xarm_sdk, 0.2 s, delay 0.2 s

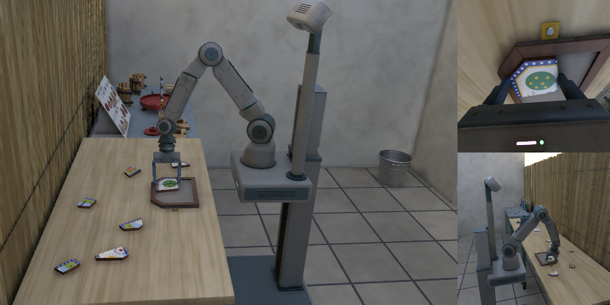R 467 93 33, -1 38 -92, -100 -1 0, 89. Base. Camera 467 1766 895, -14 -91 -40, -99 13 6
arm.set_servo_cartesian([466.6, 92.7, 32.9, 179.9, 22.6, -89.3])
arm.set_gripper_position(688)
base.move(0.0, 0.0, 0.0)

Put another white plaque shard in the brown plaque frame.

arm.set_servo_cartesian([466.8, 92.4, 31.8, 180.0, 22.6, -89.3])
arm.set_gripper_position(765)
